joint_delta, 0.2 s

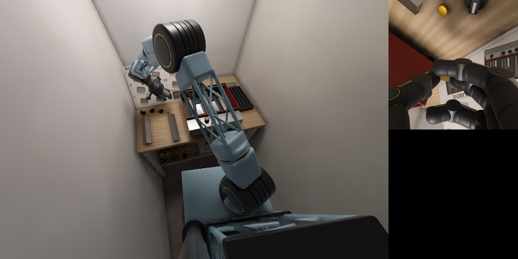R joints -28 46 9 84 -41 62 9, 765 307 111, 22 -43 -87, 68 71 -18, 14, tips 0 -33 176, 30 -16 151, 0 5 174, -30 -24 134. Torso joints 498. Base. Camera 9 196 795, 53 -7 -84, -13 -99 0

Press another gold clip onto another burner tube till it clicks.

R535443508540501485444486t500503499i500500500m500497499r500500500 B500500500
